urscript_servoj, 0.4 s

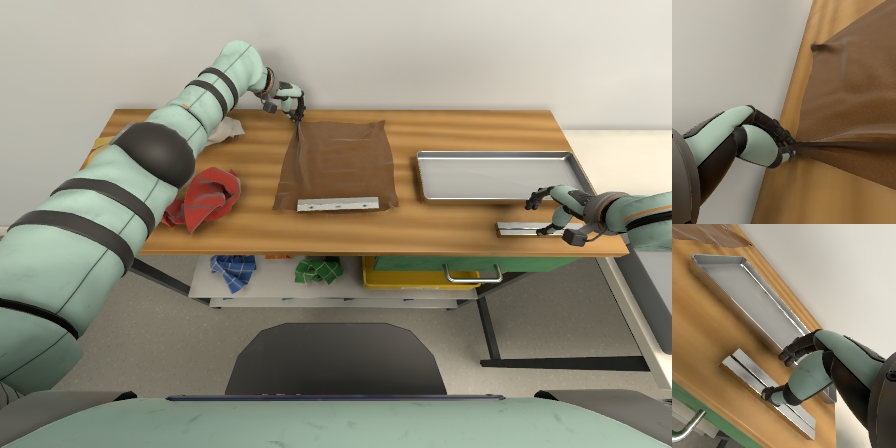R joints 5 110 -32 130 41 -35 89, 381 -403 897, 3 0 -100, 100 -1 3, 44, tips 13 11 104, 18 67 105, 3 68 106. L joints 77 18 -40 22 95 -61 -25, 702 105 871, 2 -2 -100, -70 72 -3, 0, tips 12 -36 103, 18 -47 105, 3 -46 104. Torso joints 248. Base. Head 0 55. Camera 125 -2 1355, 47 0 -88, 0 -100 0
servoj([0.0954, 1.9274, -0.5603, 2.2718, 0.7165, -0.6037, 1.5595]) # right
rq_move(117) # right
set_thumb([0.013, 0.011, 0.104]) # right
set_index([0.018, 0.067, 0.105]) # right
set_middle([0.003, 0.068, 0.106]) # right
servoj([1.3511, 0.3147, -0.6948, 0.3921, 1.6566, -1.0690, -0.4295]) # left
rq_move(255) # left
set_thumb([0.012, -0.036, 0.103]) # left
set_index([0.018, -0.047, 0.105]) # left
set_middle([0.003, -0.046, 0.104]) # left
set_torso([0.248])
set_base([0.000, 0.000, 0.0000])
set_head([-0.0016, 0.9596])

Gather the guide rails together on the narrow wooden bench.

servoj([0.0667, 2.0196, -0.6244, 2.2181, 0.5607, -0.4333, 1.6426]) # right
rq_move(116) # right
set_middle([0.004, 0.067, 0.106]) # right
set_thumb([0.014, -0.045, 0.099]) # left
set_index([0.017, -0.040, 0.102]) # left
set_middle([0.004, -0.044, 0.103]) # left
set_head([-0.0045, 0.9596])
